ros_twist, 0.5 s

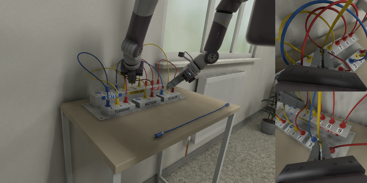R 530 -145 73, 54 45 -71, 64 -77 0, 11. L 634 21 95, 54 -45 -71, -64 -76 0, 11. Base. Camera 10 507 284, 73 -62 -30, -63 -78 6

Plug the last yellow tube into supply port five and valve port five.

right_twist: {linear: {x: 0.000, y: -0.003, z: -0.022}, angular: {x: 0.00, y: -0.02, z: 0.00}}
right_gripper: {position: 0.000}
left_twist: {linear: {x: 0.001, y: -0.003, z: -0.019}, angular: {x: 0.00, y: -0.01, z: 0.00}}
left_gripper: {position: 0.000}
cmd_vel: {linear: {x: 0.000, y: 0.000}, angular: {z: 0.000}}
